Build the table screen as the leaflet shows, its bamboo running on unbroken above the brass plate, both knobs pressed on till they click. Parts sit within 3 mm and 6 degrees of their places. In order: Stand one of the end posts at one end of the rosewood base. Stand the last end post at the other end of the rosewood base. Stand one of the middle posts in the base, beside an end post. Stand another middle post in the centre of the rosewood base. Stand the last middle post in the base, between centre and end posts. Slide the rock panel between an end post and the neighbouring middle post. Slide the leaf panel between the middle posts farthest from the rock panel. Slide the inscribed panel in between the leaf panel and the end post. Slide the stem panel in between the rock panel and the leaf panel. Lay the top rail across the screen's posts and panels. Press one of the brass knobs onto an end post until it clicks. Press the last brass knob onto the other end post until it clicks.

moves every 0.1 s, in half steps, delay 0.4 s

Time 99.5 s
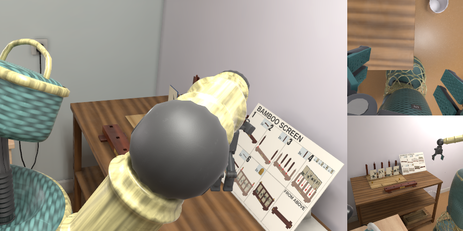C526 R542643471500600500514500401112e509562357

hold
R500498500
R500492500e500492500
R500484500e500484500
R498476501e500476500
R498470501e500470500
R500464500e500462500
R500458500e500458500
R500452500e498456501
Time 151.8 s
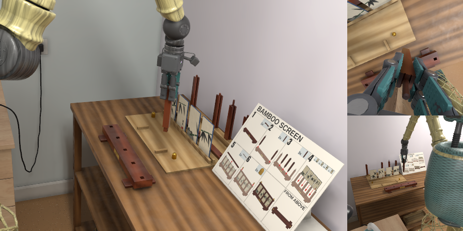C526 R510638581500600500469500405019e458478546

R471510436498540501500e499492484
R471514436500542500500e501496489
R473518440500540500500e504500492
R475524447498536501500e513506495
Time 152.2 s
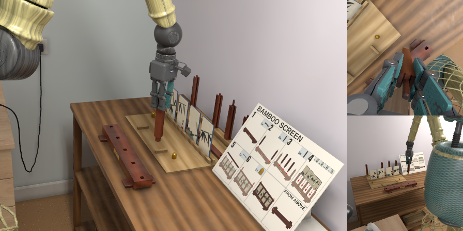C526 R504641567500600501441500419019e455476544

R479528458498532501500e523512498
R486528473498526501500
R493524486500518500500
R498514494500510500500
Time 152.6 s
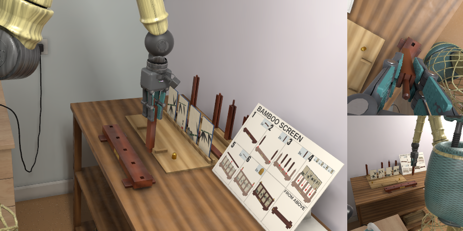C526 R498644553499600501419500441019e456475540

hold
R498498501
hold
hold
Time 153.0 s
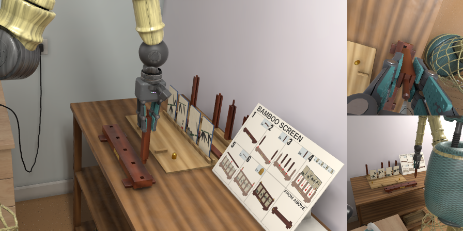C526 R495651547499600501409500459019e461478540

hold
R500500500
R501500502
R501500502
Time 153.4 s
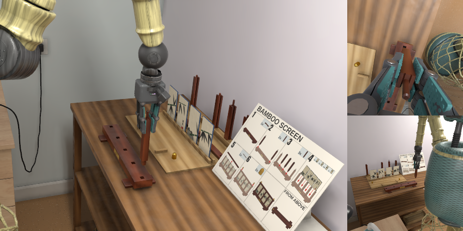C526 R495651547499600501408500460019e462478540

R500500500
hold
hold
R499516503
R498534505
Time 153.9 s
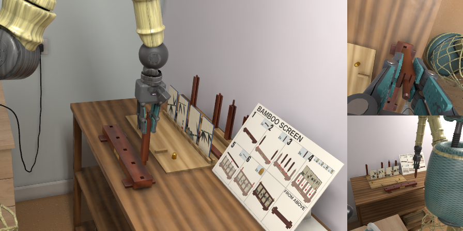C526 R496651547499600501408499460019e462479540

R498544505
R499546503
R498538501
R498528501
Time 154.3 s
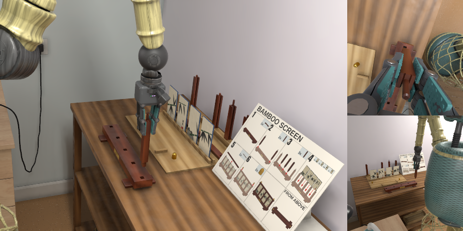C526 R495654547499600500408500460019e464480541

R496522501
R498518501
R500516500
R500516500
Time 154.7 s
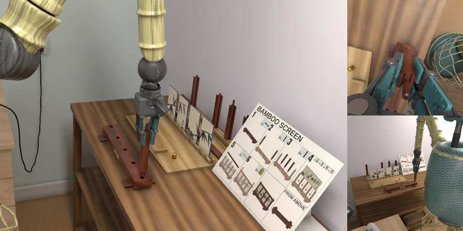C526 R495663548499600500408499460019e474487543

R498516501
R498514501
R498508501
hold
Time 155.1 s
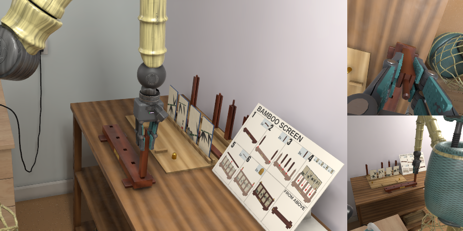C526 R495668548499600500408499460019e480490543

hold
R500498500
hold
hold
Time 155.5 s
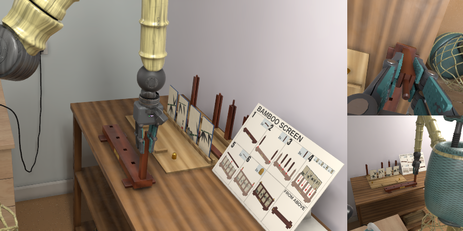C526 R495670548499600500408499460019e483493543

hold
R498500501500500500515
R498500501
hold
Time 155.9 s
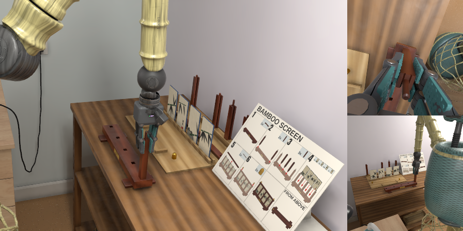C526 R495670548499600500408499460019e482493543

hold
hold
hold
R500478500500500500512
